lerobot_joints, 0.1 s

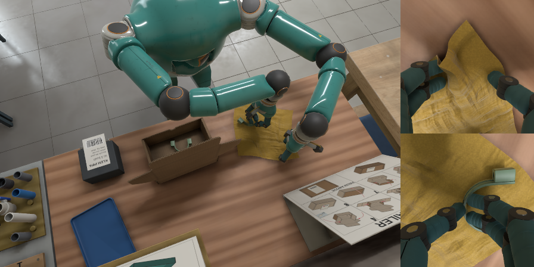R joints 134 16 -81 79 -83 91 71, 441 148 817, 7 -8 -99, -94 -35 -4, 0, tips 0 -10 146, 12 8 145, -12 5 145. L joints 102 63 -55 91 -94 100 0, 574 215 796, -1 0 -100, 64 -77 -1, 48, tips 0 33 145, 12 -31 146, -12 -33 146. Torso joints 306. Base. Camera 715 -180 1646, -33 13 -93, 33 94 1
{"right_j1.pos": 134.0, "right_j2.pos": 15.8, "right_j3.pos": -81.0, "right_j4.pos": 78.7, "right_j5.pos": -83.0, "right_j6.pos": 90.8, "right_j7.pos": 70.9, "right_grip.pos": 0, "right_thumb_x.pos": 0.0, "right_thumb_y.pos": -9.9, "right_thumb_z.pos": 145.7, "right_index_x.pos": 11.5, "right_index_y.pos": 7.7, "right_index_z.pos": 145.4, "right_middle_x.pos": -11.5, "right_middle_y.pos": 5.2, "right_middle_z.pos": 144.8, "left_j1.pos": 101.8, "left_j2.pos": 63.2, "left_j3.pos": -55.2, "left_j4.pos": 91.0, "left_j5.pos": -93.7, "left_j6.pos": 99.6, "left_j7.pos": -0.5, "left_grip.pos": 38, "left_thumb_x.pos": 0.0, "left_thumb_y.pos": 32.7, "left_thumb_z.pos": 144.6, "left_index_x.pos": 11.5, "left_index_y.pos": -31.4, "left_index_z.pos": 145.5, "left_middle_x.pos": -11.5, "left_middle_y.pos": -33.1, "left_middle_z.pos": 145.6, "t1.pos": 306.3, "forward.pos": 0.0, "left.pos": 0.0, "turn_left.pos": 0.0}

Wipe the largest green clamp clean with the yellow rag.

{"right_j1.pos": 133.4, "right_j2.pos": 10.6, "right_j3.pos": -82.4, "right_j4.pos": 63.9, "right_j5.pos": -82.5, "right_j6.pos": 93.2, "right_j7.pos": 60.7, "right_grip.pos": 0, "right_thumb_x.pos": 0.0, "right_thumb_y.pos": 13.1, "right_thumb_z.pos": 132.7, "right_index_x.pos": 11.5, "right_index_y.pos": -6.3, "right_index_z.pos": 139.5, "right_middle_x.pos": -11.5, "right_middle_y.pos": -10.4, "right_middle_z.pos": 137.2, "left_j1.pos": 100.4, "left_j2.pos": 63.2, "left_j3.pos": -55.5, "left_j4.pos": 90.8, "left_j5.pos": -94.2, "left_j6.pos": 97.8, "left_j7.pos": -1.0, "left_grip.pos": 40, "left_thumb_x.pos": 0.0, "left_thumb_y.pos": 34.3, "left_thumb_z.pos": 145.9, "left_index_x.pos": 11.5, "left_index_y.pos": -32.0, "left_index_z.pos": 146.7, "left_middle_x.pos": -11.5, "left_middle_y.pos": -32.4, "left_middle_z.pos": 146.7, "t1.pos": 305.8, "forward.pos": 0.2, "left.pos": 0.0, "turn_left.pos": 0.0}
